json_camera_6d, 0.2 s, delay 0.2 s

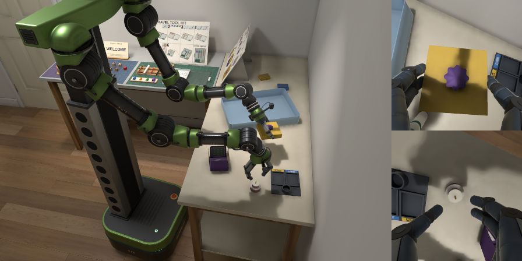R 272 195 1405, -1 75 66, -98 11 -15, 45, tips 0 -32 145, 12 30 146, -12 30 147. L 356 -6 1545, 56 60 57, 11 63 -77, 93, tips 0 54 145, 12 -56 147, -12 -56 147. Base. Camera 1999, -6 -74 -67
{"right": {"position": [0.272, 0.195, 1.405], "rotation": [0.186, 0.648, -0.738, -0.982, 0.112, -0.149], "gripper": 0.045, "thumb": [0.000, -0.032, 0.145], "index": [0.012, 0.030, 0.146], "middle": [-0.012, 0.030, 0.147]}, "left": {"position": [0.356, -0.006, 1.545], "rotation": [0.820, -0.494, -0.290, 0.111, 0.633, -0.766], "gripper": 0.093, "thumb": [0.000, 0.054, 0.145], "index": [0.012, -0.056, 0.147], "middle": [-0.012, -0.056, 0.147]}, "base": [0.000, 0.000, 0.000]}

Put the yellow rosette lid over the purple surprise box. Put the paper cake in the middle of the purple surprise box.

{"right": {"position": [0.276, 0.228, 1.434], "rotation": [0.187, 0.645, -0.741, -0.982, 0.117, -0.146], "gripper": 0.039, "thumb": [0.000, -0.029, 0.145], "index": [0.012, 0.027, 0.146], "middle": [-0.012, 0.026, 0.147]}, "left": {"position": [0.356, -0.006, 1.545], "rotation": [0.820, -0.494, -0.290, 0.111, 0.633, -0.766], "gripper": 0.078, "thumb": [0.000, 0.046, 0.146], "index": [0.012, -0.049, 0.147], "middle": [-0.012, -0.051, 0.148]}, "base": [0.000, 0.000, 0.000]}
